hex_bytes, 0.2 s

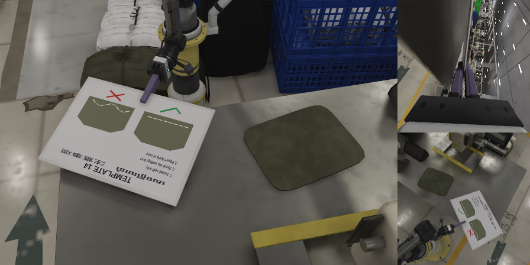R -181 794 766, -36 17 -92, -6 -98 -16, 4. Camera 884, -2 78 63, 100 3 0

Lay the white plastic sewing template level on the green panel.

A687FF7D77EF8667F7EEB
